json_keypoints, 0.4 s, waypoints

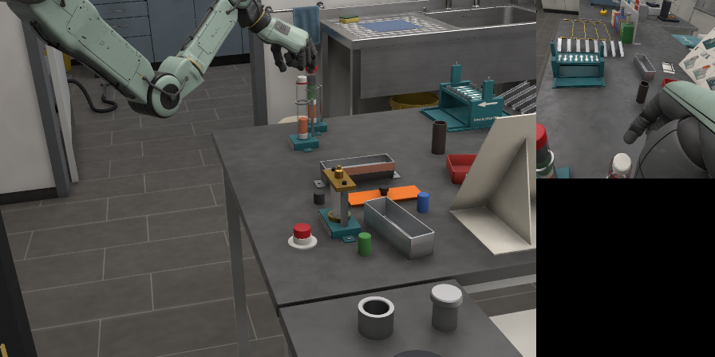R 804 108 228, 36 25 -90, 54 -84 -1, 38, tips 19 17 149, 19 94 150, 8 53 85, -14 49 78. Base. Camera -282 -1165 647, 55 73 -41, 78 -62 -5
{"arm": {"points": [760.5, 78.2, 335.9, 788.0, 132.5, 228.5, 819.6, 83.7, 227.7], "thumb": [19.2, 16.6, 148.9], "index": [19.4, 94.4, 149.9], "middle": [8.1, 53.3, 85.4], "ring": [-13.5, 48.8, 77.5]}, "base": [0.0, 0.0, 0.000]}

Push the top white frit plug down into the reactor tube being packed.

{"arm": {"points": [778.6, 108.2, 345.6, 780.3, 148.5, 228.8, 812.6, 99.1, 227.2], "thumb": [19.7, 15.7, 148.9], "index": [19.1, 95.5, 149.8], "middle": [8.1, 52.8, 88.9], "ring": [-13.6, 48.9, 79.5]}}
